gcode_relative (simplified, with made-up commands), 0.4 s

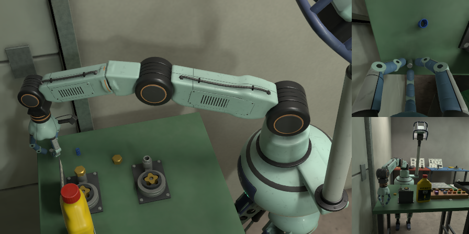R 657 -213 27, 1 0 -100, 51 86 0, 24, tips 0 -20 147, 17 10 146, -17 10 146. Base. Camera 507 820 1172, -17 -67 -72, -97 25 -1

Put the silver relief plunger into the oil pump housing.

G91 G1 X-0.2 Y0.0 Z-1.0 A0.0 B0.0 C0.0 S15.4
M100 (thumb) 0.0 5.2 -0.4
M100 (index) -4.2 -3.0 -0.1
M100 (middle) 4.2 -2.6 -0.2
